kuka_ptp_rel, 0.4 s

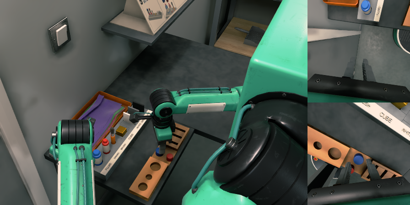R joints 6 19 -39 106 18 -98 1, 405 -129 46, 0 0 -100, 65 -76 0, 40. L joints 28 34 -48 111 33 -93 -40, 535 178 175, 26 -1 -96, -96 1 -26, 20. Torso joints 845. Base. Camera 102 526 947, 33 -64 -69, -88 -47 2

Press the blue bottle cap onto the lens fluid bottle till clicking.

R: PTP_REL {A1 -0.54, A2 -0.32, A3 -0.64, A4 -4.00, A5 -0.83, A6 4.18, A7 -0.69}
